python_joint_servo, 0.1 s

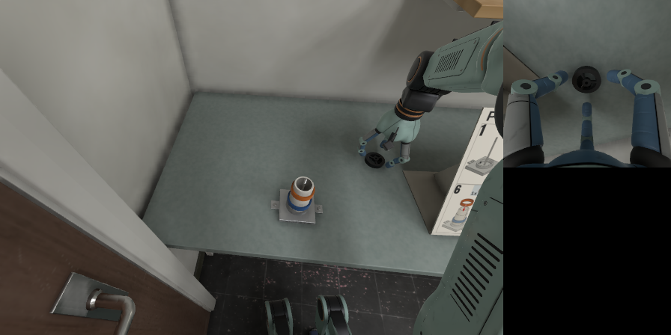R joints 23 19 94 5 55 -44, 461 -193 861, 2 -2 -100, 94 33 1, 67, tips 0 -41 146, 36 21 147, -36 20 147. Torso joints 124. Base. Camera 63 204 1365, 60 -4 -80, -7 -100 0
arm.servo_j([0.397, 0.326, 1.647, 0.088, 0.954, -0.772])
arm.gripper.move(0.067)
arm.move_thumb(0.000, -0.041, 0.146)
arm.move_index(0.036, 0.021, 0.147)
arm.move_middle(-0.036, 0.020, 0.147)
torso.move(0.124)
base.move(0.000, 0.000, 0.000)

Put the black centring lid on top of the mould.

arm.servo_j([0.400, 0.367, 1.640, 0.093, 0.934, -0.781])
arm.gripper.move(0.057)
arm.move_thumb(0.000, -0.036, 0.146)
arm.move_index(0.031, 0.018, 0.147)
arm.move_middle(-0.031, 0.018, 0.147)
